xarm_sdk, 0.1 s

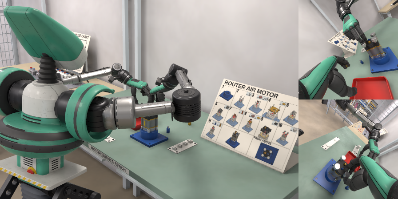R 506 -189 150, -1 -1 -100, 22 98 -1, 12, tips 15 34 123, 23 61 124, 5 62 124, -10 40 62, -21 39 56. L 622 -52 120, 5 -34 -94, -12 93 -34, 68, tips 15 -5 125, 24 -88 125, 6 -88 125, -10 -40 66, -22 -39 60. Base. Camera -747 -883 722, 81 48 -34, 51 -86 1
right.set_servo_cartesian([506.1, -188.5, 150.0, -179.4, -0.4, 167.3])
right.set_gripper_position(107)
right.move_thumb(14.8, 34.4, 123.1)
right.move_index(23.4, 61.4, 124.2)
right.move_middle(4.9, 61.5, 123.8)
right.move_ring(-9.7, 39.9, 62.0)
right.move_little(-21.1, 39.3, 55.7)
left.set_servo_cartesian([622.0, -51.9, 120.4, -160.2, 0.4, -172.8])
left.set_gripper_position(602)
left.move_thumb(14.6, -5.2, 124.6)
left.move_index(24.2, -88.2, 125.4)
left.move_middle(6.1, -88.2, 125.5)
left.move_ring(-9.9, -40.2, 65.9)
left.move_little(-21.6, -39.0, 59.8)
base.move(0.0, 0.0, 0.0)

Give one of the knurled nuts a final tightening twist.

right.set_servo_cartesian([506.4, -187.5, 150.2, -179.4, -0.3, 167.2])
right.set_gripper_position(0)
right.move_thumb(18.9, 64.8, 108.4)
right.move_index(21.1, 45.9, 118.4)
right.move_middle(4.9, 46.1, 117.0)
right.move_ring(-9.7, 39.9, 59.0)
right.move_little(-20.1, 40.3, 53.7)
left.set_servo_cartesian([622.2, -51.5, 120.2, -160.1, 0.4, -172.8])
left.set_gripper_position(603)
left.move_thumb(14.7, -4.4, 124.6)
left.move_index(24.2, -88.3, 125.4)
left.move_middle(6.1, -88.4, 125.5)
left.move_ring(-9.9, -40.2, 66.0)
left.move_little(-21.4, -39.0, 59.8)
base.move(0.1, 0.0, 0.0)
